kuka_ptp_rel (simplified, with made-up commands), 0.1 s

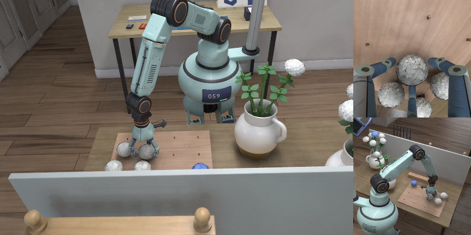R joints 45 48 100 11 26 -40, 333 -368 48, 0 -1 -100, 97 -25 0, 77, tips 0 -47 147, 40 23 146, -40 23 147. Torso joints 285. Base. Camera 1233 -304 930, -78 6 -63, 13 99 -6

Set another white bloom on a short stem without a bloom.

PTP_REL {A1 -0.01, A2 0.07, A3 -0.06, A4 0.00, A5 -0.01, A6 0.00}
GRIP(76.7)
